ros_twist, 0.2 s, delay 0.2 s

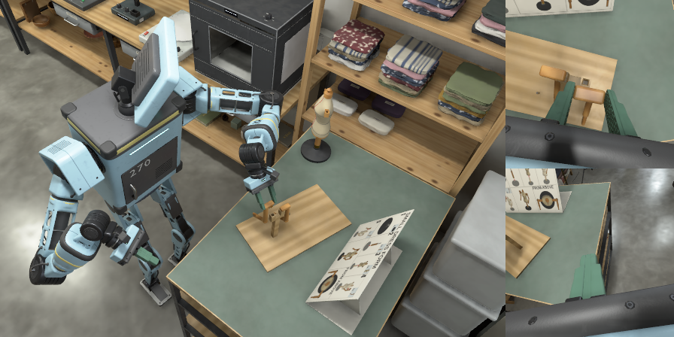R 425 -260 304, 74 34 -58, 41 -91 0, 0. L 513 187 236, 50 -9 -86, -23 -97 -4, 41. Base. Camera 1035 -536 1534, -40 48 -78, 74 67 3

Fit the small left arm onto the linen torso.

right_twist: {linear: {x: 0.000, y: 0.000, z: 0.000}, angular: {x: 0.00, y: 0.00, z: 0.00}}
right_gripper: {position: 0.000}
left_twist: {linear: {x: -0.132, y: 0.177, z: 0.071}, angular: {x: -0.01, y: 0.03, z: 0.48}}
left_gripper: {position: 0.031}
cmd_vel: {linear: {x: 0.000, y: 0.000}, angular: {z: 0.00}}
